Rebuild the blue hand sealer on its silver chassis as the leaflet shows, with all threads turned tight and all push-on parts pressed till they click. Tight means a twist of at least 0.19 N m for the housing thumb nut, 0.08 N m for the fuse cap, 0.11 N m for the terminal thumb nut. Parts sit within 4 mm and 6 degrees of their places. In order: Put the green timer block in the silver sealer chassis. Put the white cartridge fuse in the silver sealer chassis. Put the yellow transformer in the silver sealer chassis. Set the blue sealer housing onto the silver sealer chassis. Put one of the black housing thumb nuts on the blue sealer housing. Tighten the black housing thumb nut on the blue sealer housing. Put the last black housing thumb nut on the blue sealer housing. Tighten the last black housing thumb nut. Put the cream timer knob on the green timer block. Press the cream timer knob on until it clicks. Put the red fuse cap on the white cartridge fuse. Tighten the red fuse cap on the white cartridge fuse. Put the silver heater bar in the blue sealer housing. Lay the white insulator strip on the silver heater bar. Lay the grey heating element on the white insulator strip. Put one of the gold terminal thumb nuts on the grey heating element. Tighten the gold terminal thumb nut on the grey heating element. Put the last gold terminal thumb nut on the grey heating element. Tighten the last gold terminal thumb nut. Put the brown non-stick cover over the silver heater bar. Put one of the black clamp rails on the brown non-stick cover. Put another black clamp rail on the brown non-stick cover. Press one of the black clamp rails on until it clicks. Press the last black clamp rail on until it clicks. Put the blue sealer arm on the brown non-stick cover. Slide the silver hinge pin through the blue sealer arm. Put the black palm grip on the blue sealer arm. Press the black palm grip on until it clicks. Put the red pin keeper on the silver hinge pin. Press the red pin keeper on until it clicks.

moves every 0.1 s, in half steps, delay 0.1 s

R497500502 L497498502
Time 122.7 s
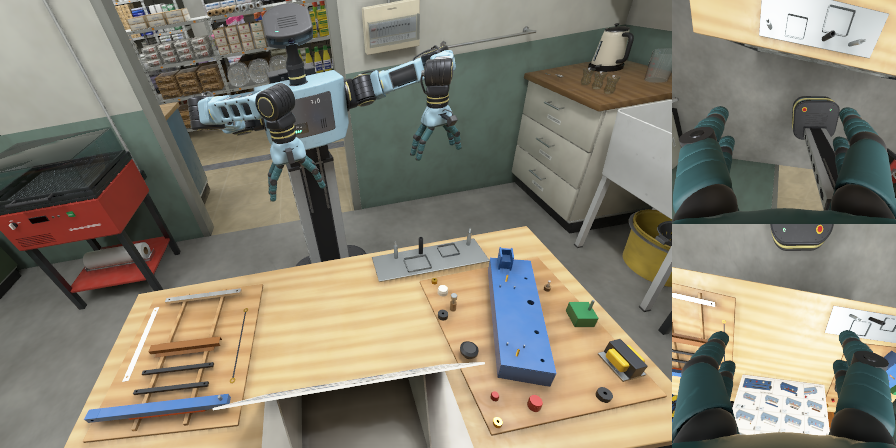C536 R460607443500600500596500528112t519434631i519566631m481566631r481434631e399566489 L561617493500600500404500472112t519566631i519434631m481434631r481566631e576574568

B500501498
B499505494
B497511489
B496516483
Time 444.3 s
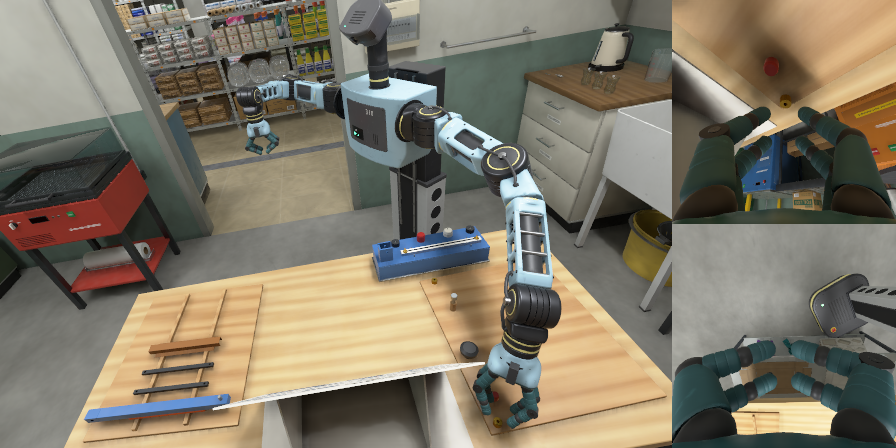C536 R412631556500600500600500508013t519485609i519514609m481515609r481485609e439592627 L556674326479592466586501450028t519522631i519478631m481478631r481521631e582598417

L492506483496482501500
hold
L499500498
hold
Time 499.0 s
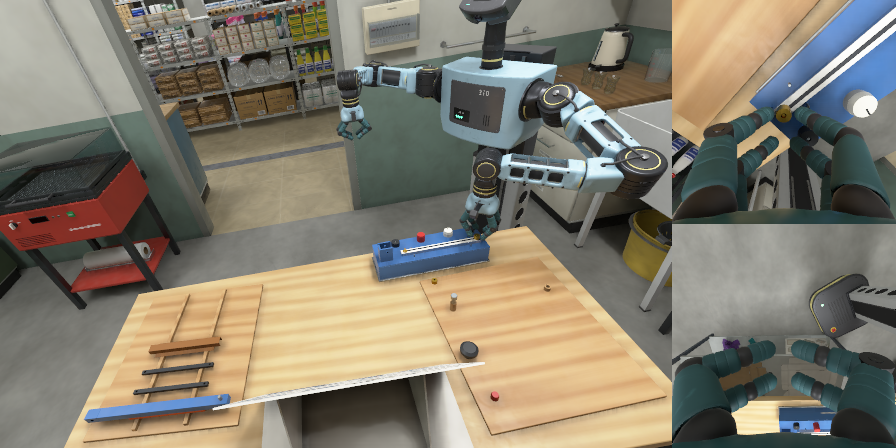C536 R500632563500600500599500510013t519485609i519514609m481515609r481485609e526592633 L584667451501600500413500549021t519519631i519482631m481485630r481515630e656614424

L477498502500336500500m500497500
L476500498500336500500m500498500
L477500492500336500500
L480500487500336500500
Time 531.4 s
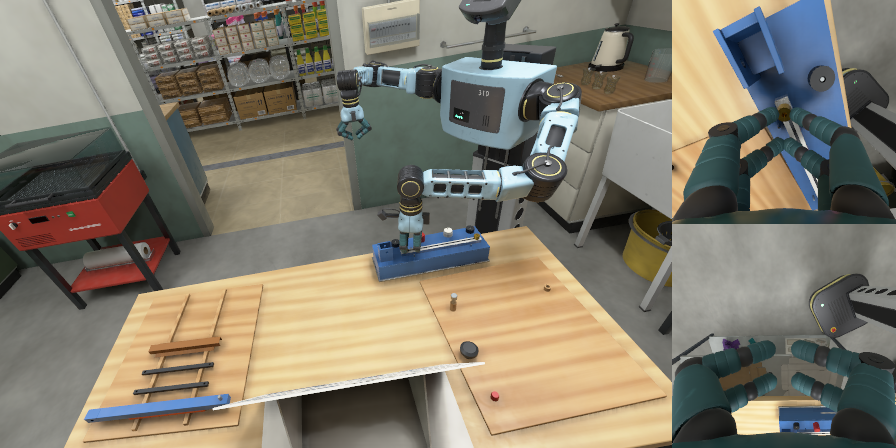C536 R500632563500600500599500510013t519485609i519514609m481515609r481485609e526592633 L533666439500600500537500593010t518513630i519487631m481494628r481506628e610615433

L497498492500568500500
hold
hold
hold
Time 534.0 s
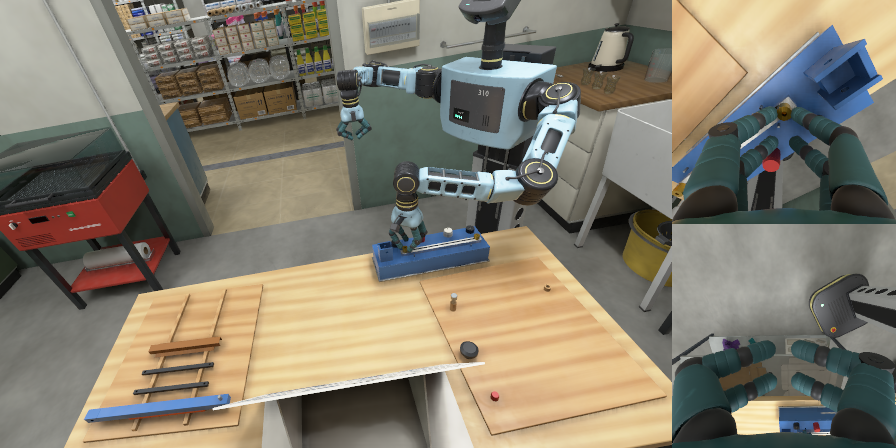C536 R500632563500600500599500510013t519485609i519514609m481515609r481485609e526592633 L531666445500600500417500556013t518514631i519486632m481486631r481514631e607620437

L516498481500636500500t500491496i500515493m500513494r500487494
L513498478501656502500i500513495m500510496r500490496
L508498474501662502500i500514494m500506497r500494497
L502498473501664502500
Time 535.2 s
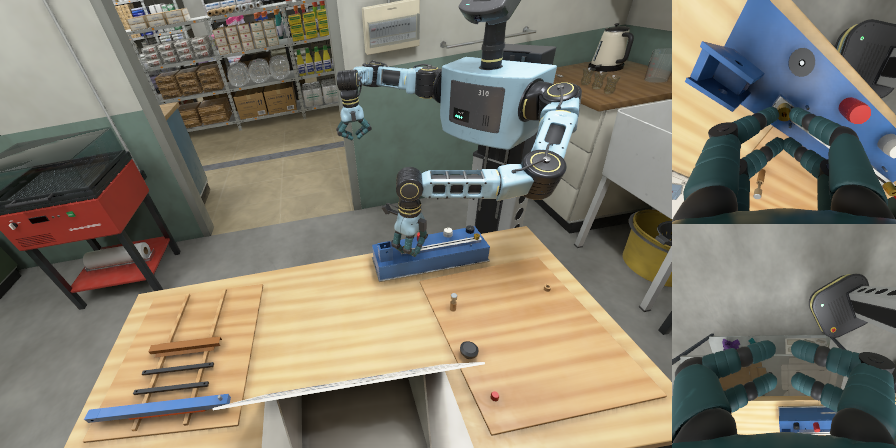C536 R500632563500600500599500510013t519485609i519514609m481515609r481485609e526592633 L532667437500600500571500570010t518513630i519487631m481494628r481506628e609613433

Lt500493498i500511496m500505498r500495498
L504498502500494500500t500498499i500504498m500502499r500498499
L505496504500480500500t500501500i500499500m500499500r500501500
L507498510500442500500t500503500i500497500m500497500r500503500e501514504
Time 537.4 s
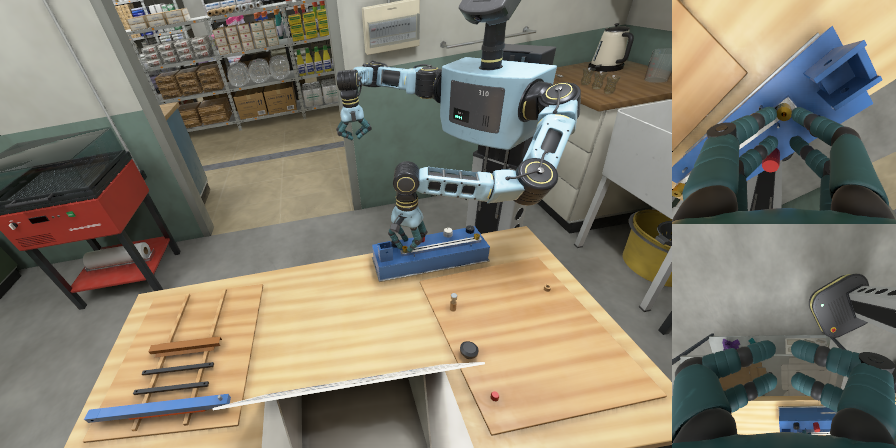C536 R500632563500600500599500510013t519485609i519514609m481515609r481485609e526592633 L531666445500600500417500555014t518515631i519485631m481486631r481514631e607620436

L516498481500636500500t500493497i500513494m500512495r500488495
L513500478500656500500t500491496i500515493m500513494r500487494
L509498476500662500500t500492497i500514494
L504498475500664500500t500492497i500514494m500507497r500493497
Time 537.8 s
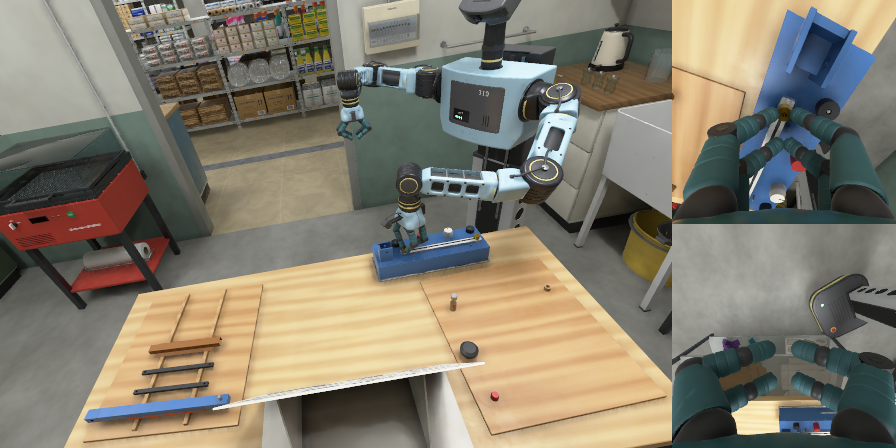C536 R500632563500600500599500510013t519485609i519514609m481515609r481485609e526592633 L533666442500600500462500592010t518513630i519487630m481494628r481506628e609617434

L498498474500666500500
L493498478501658502500
L494498485501616502500
L497498492500568500500
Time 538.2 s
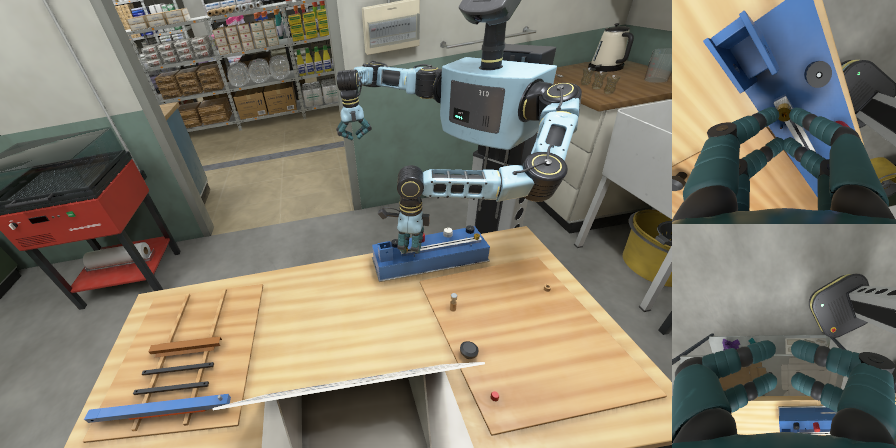C536 R500632563500600500599500510013t519485609i519514609m481515609r481485609e526592633 L533666438500600500547500588010t518513629i519487630m481494628r481506628e609614432

L500498497
L502498499500510500500
L503498500
hold
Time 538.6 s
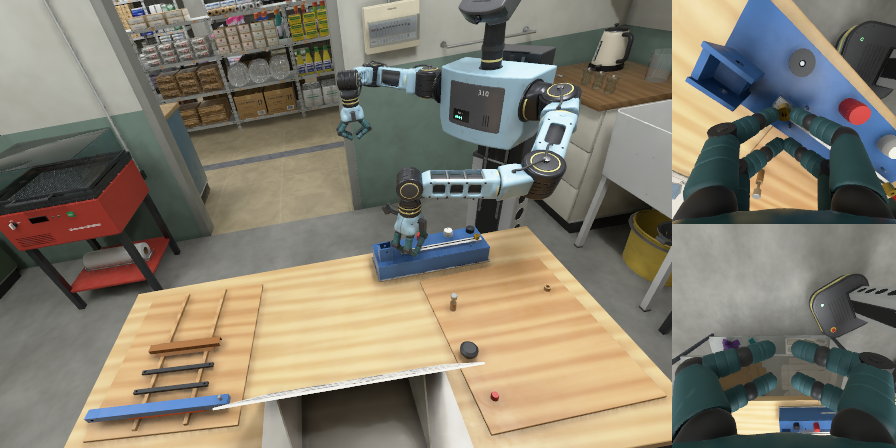C536 R500632563500600500599500510013t519485609i519514609m481515609r481485609e526592633 L532667437500600500570500571010t518513629i519487630m481494628r481506628e609613432

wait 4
L506496501
hold
hold
hold
L504498502500494500500t500494499i500511496m500505498r500495498
L505498504500482500500t500498499i500504498m500502499r500498499e499512506
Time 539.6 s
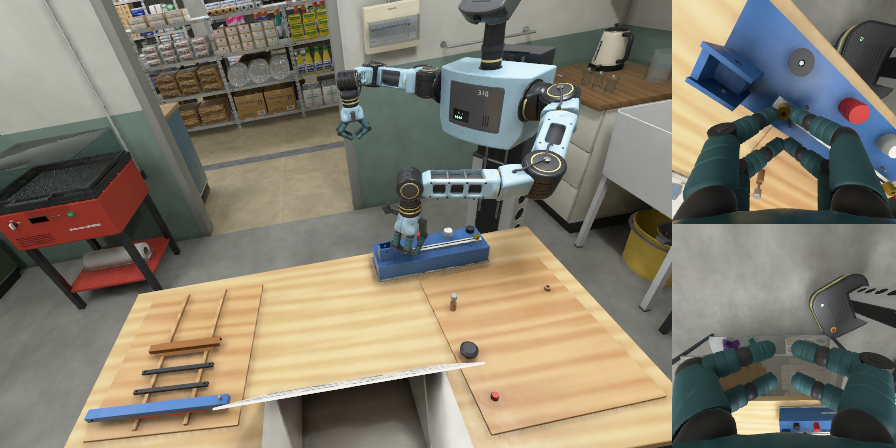C536 R500632563500600500599500510013t519485609i519514609m481515609r481485609e526592633 L532666437500600500571500571010t519513629i519487630m481494628r481506628e609613432

L509498508500442500500t500501500i500499500m500499500r500501500
L511498514500398500500t500503500i500497500m500497500r500503500
L513498520500364500500
L508498524500348500500t500502500
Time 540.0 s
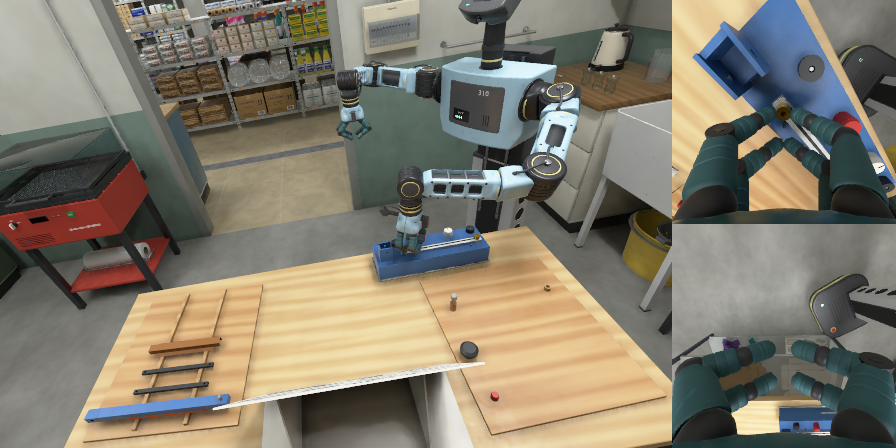C536 R500632563500600500599500510013t519485609i519514609m481515609r481485609e526592633 L533666439500600500544500590015t518515630i519484631m481492628r481508628e609614433

L505500524500342500500t500499500
L498500524500340500500t501500500m500496501r500504501
L492500523500340500500t500501500i500499500m500494502r500507502
L490500520500346500500t500502500m500493502r500507502
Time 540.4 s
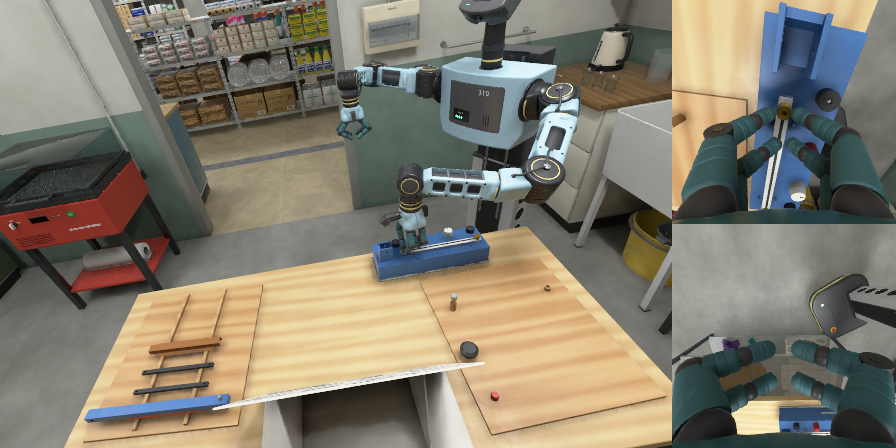C536 R500632563500600500599500510013t519485609i519514609m481515609r481485609e526592633 L533666442500600500462500593016t519515630i519483630m481489628r481511628e610617434

L492500513500386500500t500502501m500495502r500505502
L496500508i500499500m500496501r500503501
Lt500501501m500497501r500502501
Lr500502501
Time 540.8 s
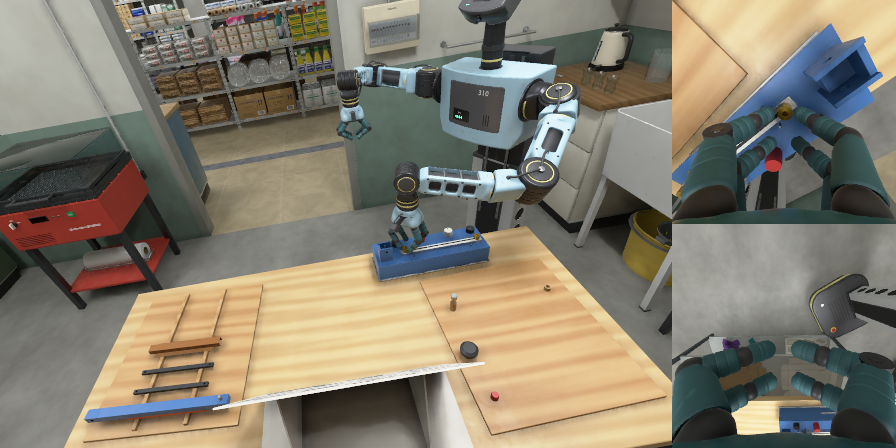C536 R500632563500600500599500510013t519485609i519514609m481515609r481485609e526592633 L532666444500600500417500556020t519518631i519482631m481483630r481516630e608619436

L503498500
hold
Lt500495500i500504500m500504500r500495500
Lr500495500
L502500499498508501500
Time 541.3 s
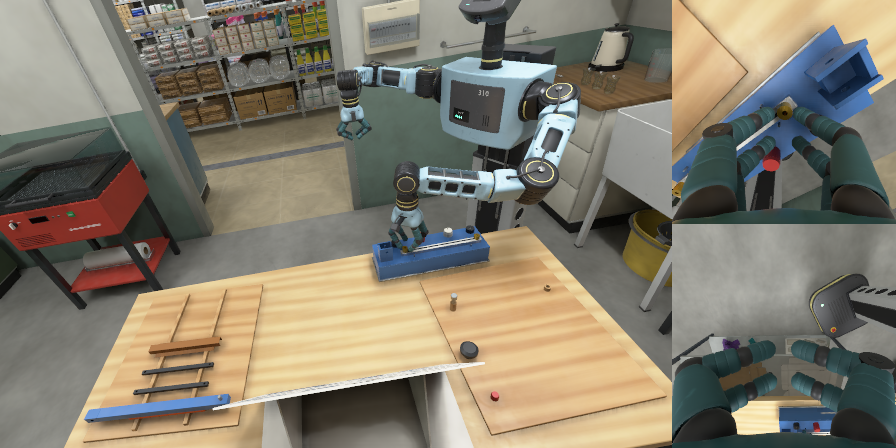C536 R500632563500600500599500510013t519485609i519514609m481515609r481485609e526592633 L531666445500600500416500555016t519516631i519483631m481484631r481516631e608619436

L507500492498550501500i500501500m500501500r500498499
L512500486498598501500t500496498i500505498m500505498r500494497e508494491
L516498481500636500500t500493497i500511496m500510496r500490496
L515498476500654500500t500491496i500515494m500513494r500487494
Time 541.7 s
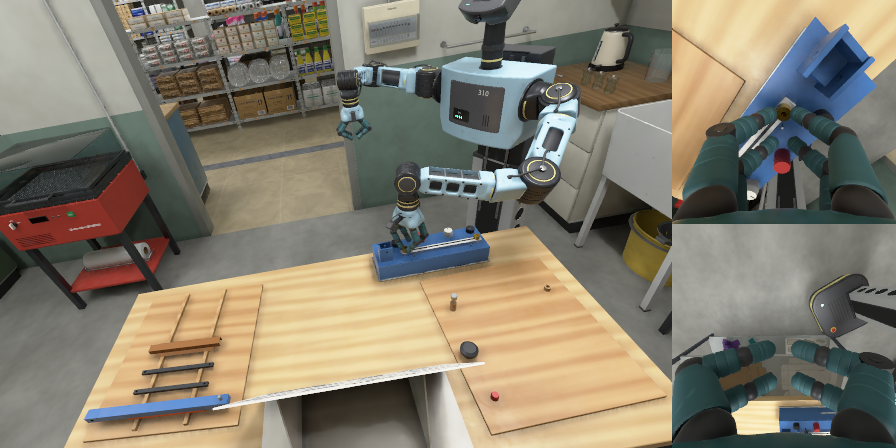C536 R500632563500600500599500510013t519485609i519514609m481515609r481485609e526592633 L532666444499600499435500576012t519513631i519486630m481488630r481511629e608619435

L509498476500662500500i500513494
L504498472500664500500t500490496i500514494m500508497r500492497
L498498474500666500500
L494498475500658500500
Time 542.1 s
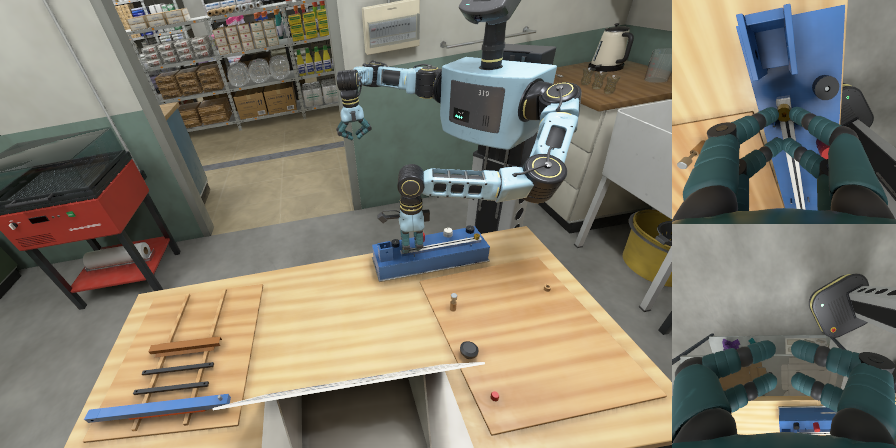C536 R500632563500600500599500510013t519485609i519514609m481515609r481485609e526592633 L533666440500600500516500599010t519513630i519487630m481493628r481505628e610616433

L494498482500616500500
L496498491500568500500
hold
L502498499
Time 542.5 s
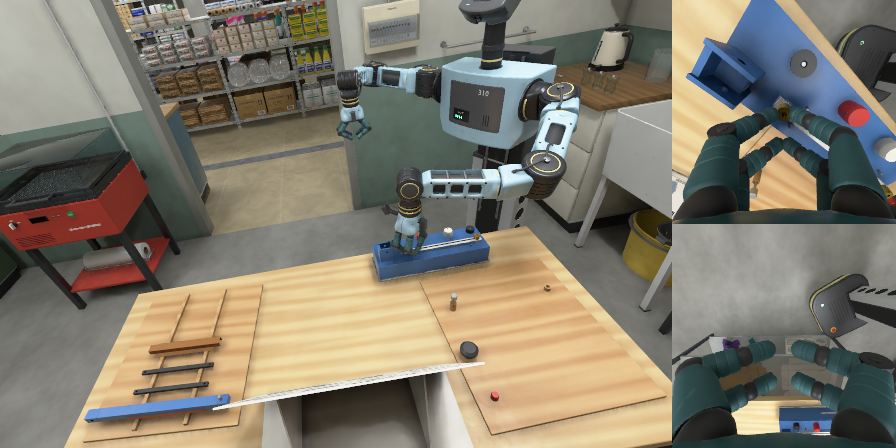C536 R500632563500600500599500510013t519485609i519514609m481515609r481485609e526592633 L532667437500600500569500572010t519513630i519487630m481493628r481505628e609613433

hold
hold
L503498500501494502500t500492497i500511496m500506497r500494497
L504498502501482502500t500497499i500504499m500502499r500498499
L509498508501442502500t500501500i500499500m500499500r500501500
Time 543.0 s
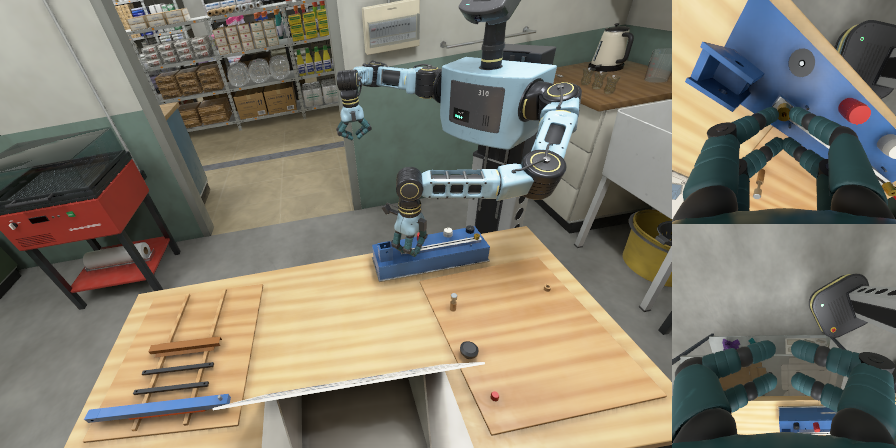C536 R500632563500600500599500510013t519485609i519514609m481515609r481485609e526592633 L532666437500600500570500571010t519513630i519487630m481493628r481505628e609613433

L511498514500398500500t500503500i500497500m500497500r500503500e505518504
L512500519500364500500t500504500i500496500m500496500r500504500
L510500523500348500500m500497500
L504500525500342500500t500501500i500499500m500497501r500505501
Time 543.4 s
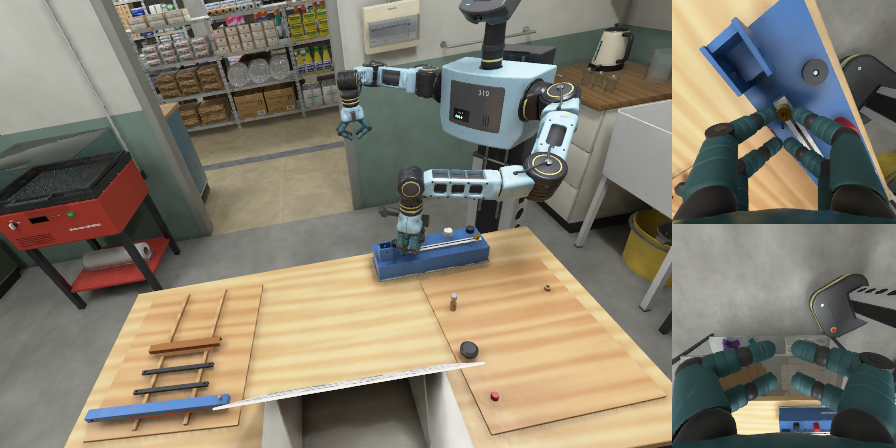C536 R500632563500600500599500510013t519485609i519514609m481515609r481485609e526592633 L533666439499600500535500594016t519516631i519484630m481490628r481508628e610615433

L499498526500340500500t500501500m500495502r500506502
L494500525500338500500i500499500m500494502r500507502
L490500520500346500500r500506502
L491500514500386500500m500496501
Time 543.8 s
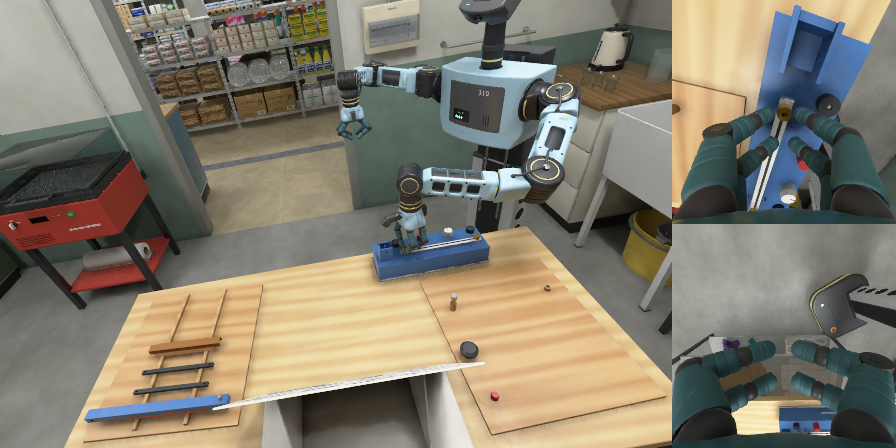C536 R500632563500600500599500510013t519485609i519514609m481515609r481485609e526592633 L533666443499600500453500588019t519518631i519483630m481486630r481514630e609618434

L496498508500434500500r500503501
hold
hold
hold
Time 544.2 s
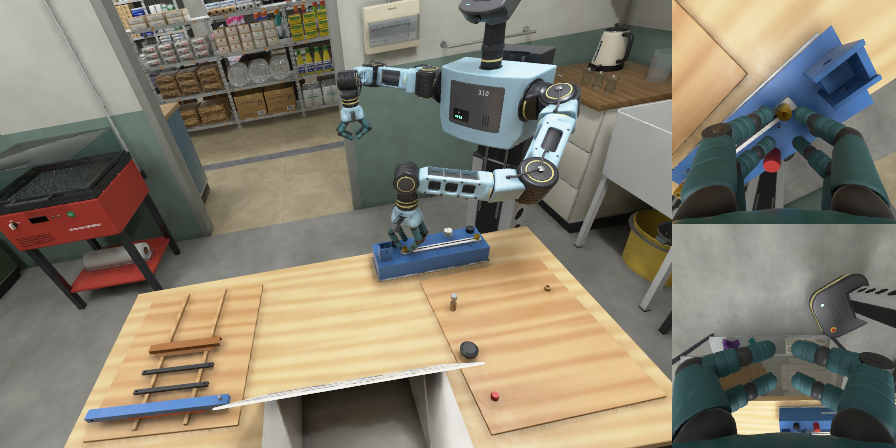C536 R500632563500600500599500510013t519485609i519514609m481515609r481485609e526592633 L531666444500600500417500555020t519518631i519482631m481482631r481518631e607619436

hold
L503500500t500496500i500504500m500504500r500495500
L503500498500508500500
L508500494500550500500t500496500m500504500e503500498
L513500488500598500500t499500500i500501500m500501500e508494491
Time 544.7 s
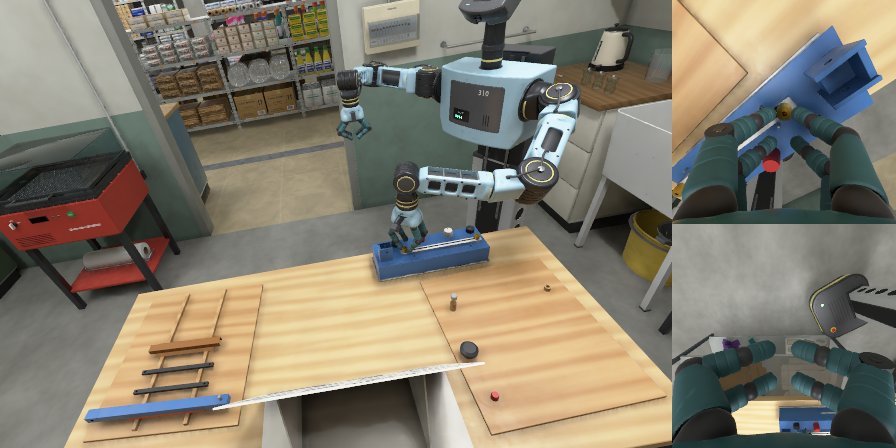C536 R500632563500600500599500510013t519485609i519514609m481515609r481485609e526592633 L531666444500600500417500556014t519515631i519485631m481485631r481514631e607619436

L516500481500636500500t500497498i500505498m500505498r500494497e512488486
L515500476500656500500t500493497i500511496m500511496r500488495e514484485
L509500476502662499500t500490496i500515494m500514494r500486493
L504498475502664499500r500490495
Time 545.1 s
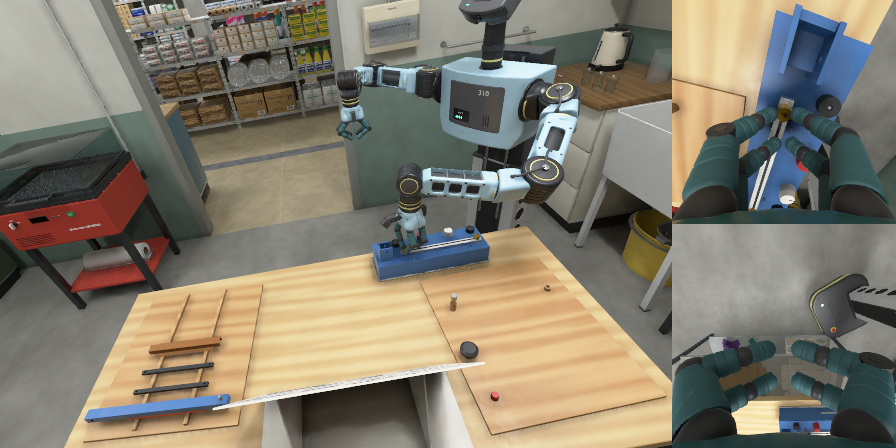C536 R500632563500600500599500510013t519485609i519514609m481515609r481485609e526592633 L533667442500600500472500596011t519514630i519486630m481492628r481507628e609618434

L498498474502666499500t500491497r500492497
L495498476501658502500
L494498482501616502500i500514494
L496498491501568502500
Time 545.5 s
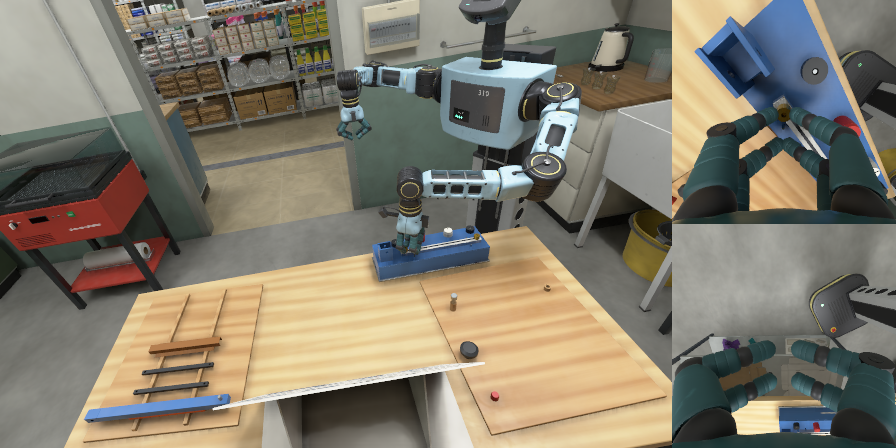C536 R500632563500600500599500510013t519485609i519514609m481515609r481485609e526592633 L533667438500600500555500584010t519513630i519487630m481493628r481505628e609614433

hold
hold
hold
hold
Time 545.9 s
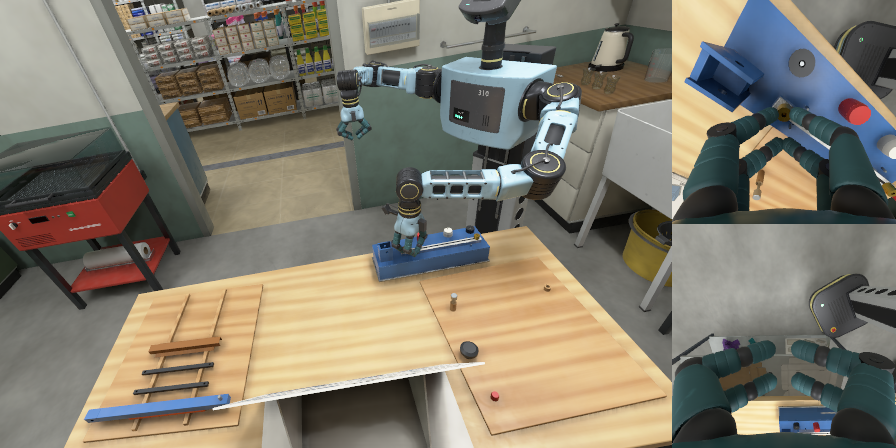C536 R500632563500600500599500510013t519485609i519514609m481515609r481485609e526592633 L532667437500600501571499571010t519513630i519487630m481493628r481505628e609613433

L503498500498494501500t500493497i500510496m500506497r500495497
L504498502500482500500t500498499i500504499m500502499r500498499
L509498508500442500500t500501500i500499500m500499500r500501500
L511498514500398500500t500503500i500497500m500497500r500503500
L513500520500364500500t500503500i500497500m500497500r500503500
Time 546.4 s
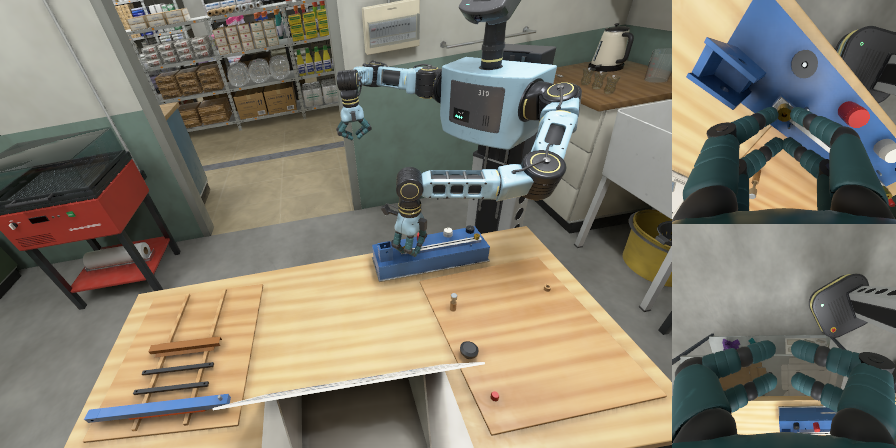C536 R500632563500600500599500510013t519485609i519514609m481515609r481485609e526592633 L532667438500600501564500577012t519514630i519486630m481492628r481506628e609613433

L510500523500348500500e502526509
L504500525500342500500t500501500m500497501r500505501
L499500526500340500500m500496501r500506501
L492500523500338500500t500501500i500499500m500494502r500507502
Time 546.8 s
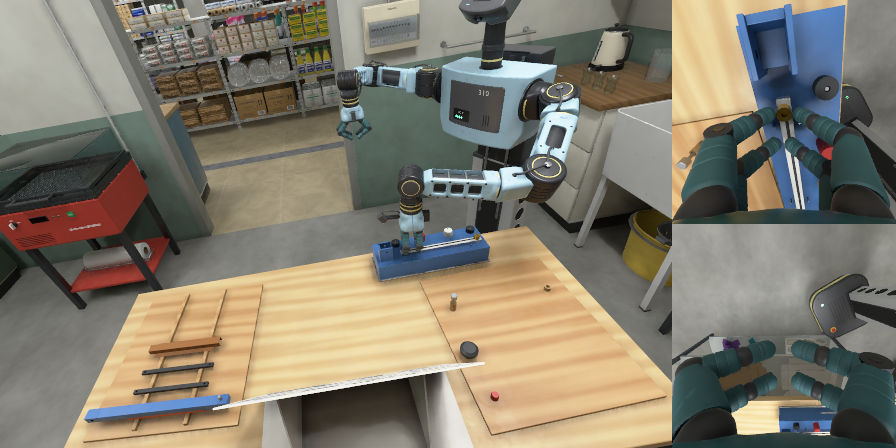C536 R500632563500600500599500510013t519485609i519514609m481515609r481485609e526592633 L533667441500600500494500600018t519517630i519483630m481489628r481509628e610616433

L490498520500346500500t500501501m500494502r500506502
L492498513500386500500i500499501r500505502
L496500508500434500500m500497501
hold
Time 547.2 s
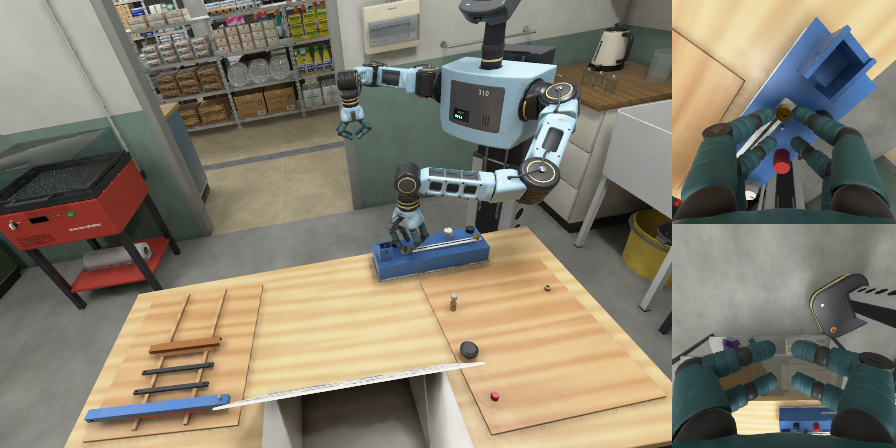C536 R500632563500600500599500510013t519485609i519514609m481515609r481485609e526592633 L532667444500600500423500564020t519518631i519482631m481483630r481516630e608619436

Li500499500
L503498500r500501500
hold
Lt500495500i500505500m500504500r500495500
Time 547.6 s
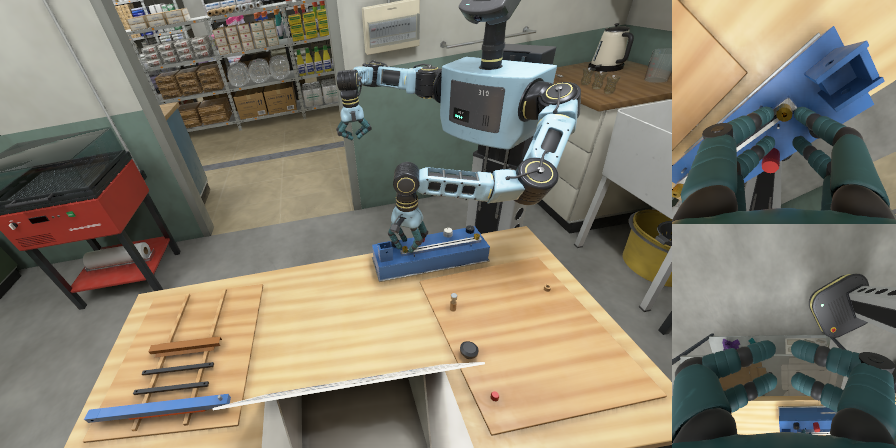C536 R500632563500600500599500510013t519485609i519514609m481515609r481485609e526592633 L531667445500600500416500554021t519518631i519481631m481482631r481518631e607620436

Lr500495500
L504496499500510500500i500505500m500504500
L510496493500550500500t500497499i500504499m500503499r500497499
L513498488500598500500t500494497i500509496m500508497r500492497
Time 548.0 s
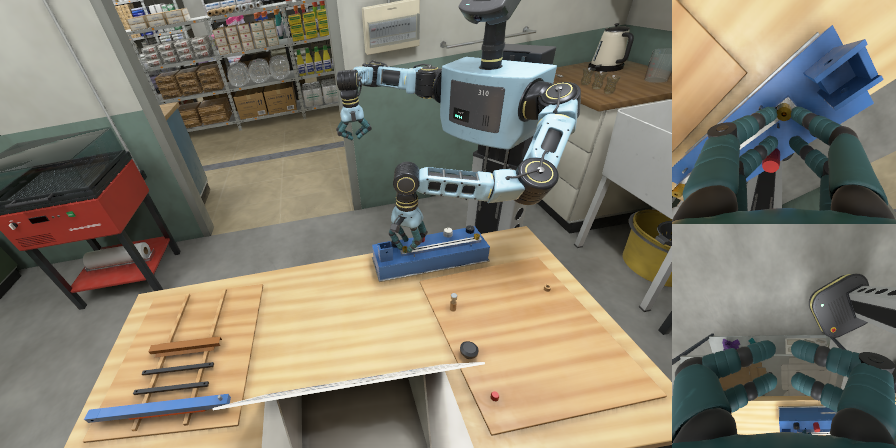C536 R500632563500600500599500510013t519485609i519514609m481515609r481485609e526592633 L531667445500600500417500556013t519514631i519485631m481486631r481514631e607619436

L516498481500636500500t500490495i500515493m500513494r500487494
L515498476500656500500m500512494r500488494
L509498476500662500500t500490496i500515493m500509496r500491496
L505498474501664502500i500515494
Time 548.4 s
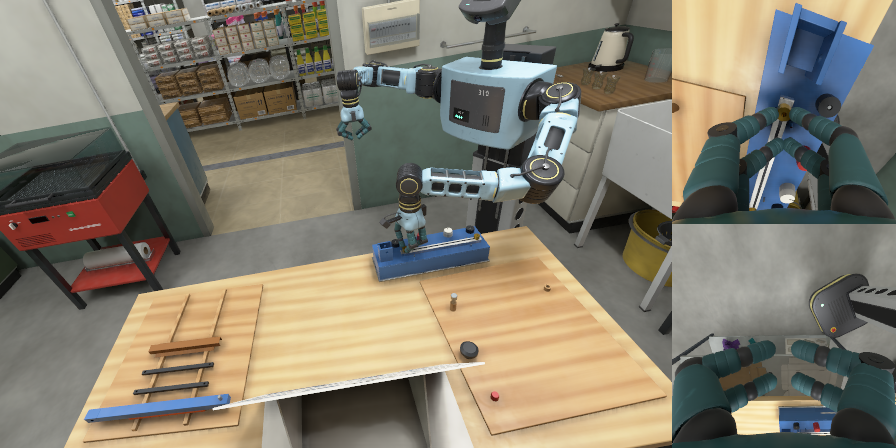C536 R500632563500600500599500510013t519485609i519514609m481515609r481485609e526592633 L533667442500600500472500596010t519513630i519487630m481494627r481506627e609617434

L498498474501664502500e496484495
L495498476501658502500e494488499
L494498485500616500500
L497498492500568500500
